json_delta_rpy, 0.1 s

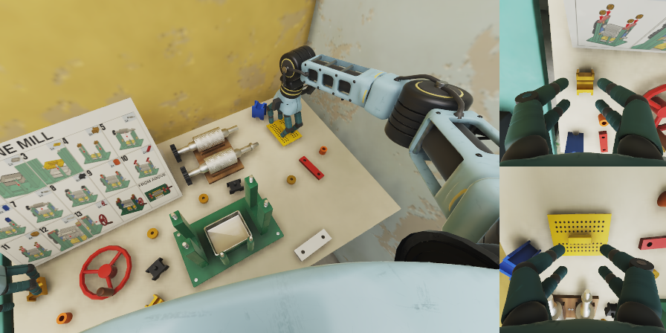R 575 -232 58, -2 6 -100, -95 -31 0, 48, tips 19 -32 131, 19 32 131, -19 32 131, -19 -32 131. L 257 482 53, -1 0 -100, 32 -95 0, 39, tips 19 28 131, 19 -28 131, -19 -28 131, -19 28 131. Base. Camera 118 -14 649, 48 -12 -87, -23 -97 0

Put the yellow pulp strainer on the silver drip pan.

{"right": {"position": {"x": 3.1, "y": 0.2, "z": -5.5}}}
